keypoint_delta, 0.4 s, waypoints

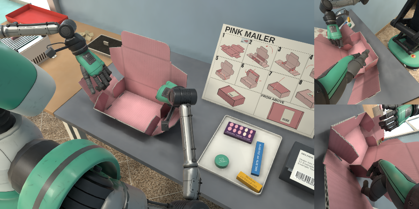R 24 715 692, 33 83 44, -79 -1 61, 4, tips 18 33 107, 18 61 107, 6 43 75, -10 40 66, -22 39 60. L -283 666 759, -21 97 13, -82 -25 52, 0, tips 61 -98 79, 23 -82 105, 5 -86 112, -14 -81 108, -32 -73 94. Base. Camera 783, -4 72 69, 100 5 0

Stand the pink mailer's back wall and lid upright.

R502506502504501495497502501t500500500i499501502m499500500r500500500l500500500 L500514500500501500500501500t503503501i500500500m500501500r500503498l500504497 B500500500
